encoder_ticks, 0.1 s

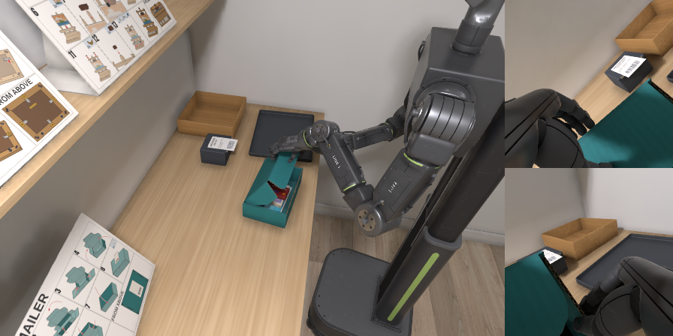R joints -3 15 -46 103 -47 -59 135, 449 -44 934, 63 48 -61, 61 -79 0, 0, tips 11 29 105, 17 41 105, 4 43 104, -10 38 101, -23 40 92. L joints 5 10 -38 118 -21 -79 42, 454 60 1001, 18 1 -98, -98 -7 -18, 42, tips 13 -13 105, 17 -67 106, 4 -67 105, -10 -67 102, -23 -68 91. Torso joints 904. Base. Camera 212 898 1763, 28 -67 -69, -92 -40 1
2014,2219,1520,3221,1511,1377,3585,0,11,29,105,17,41,105,4,43,104,-10,38,101,-23,40,92,2101,2167,1618,3388,1811,1144,2531,42,13,-13,105,17,-67,106,4,-67,105,-10,-67,102,-23,-68,91,904,0,0,2048

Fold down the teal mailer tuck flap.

2014,2219,1519,3221,1512,1377,3584,0,12,37,102,17,34,102,4,44,104,-10,39,101,-23,40,92,2131,2152,1637,3334,1863,1130,2511,44,12,-11,104,17,-67,105,4,-67,105,-10,-67,102,-23,-68,91,904,0,0,2048
